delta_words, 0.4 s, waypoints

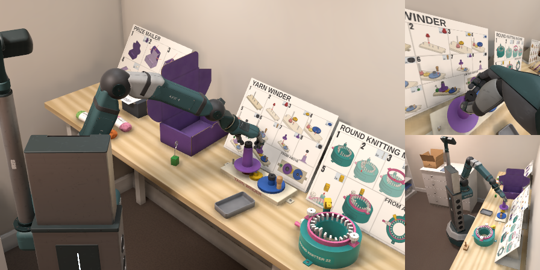R 174 1167 1854, 9 91 41, 98 -1 -18, 35, tips 16 21 124, 21 72 125, 4 72 125. Base. Camera 1313, 0 52 85, 100 0 0

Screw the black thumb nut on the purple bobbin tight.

R left 2 up 3 near 5 tipnear 5 ccw 5 tipleft 1 open 2t499499500i500502500m501502500 B500500500
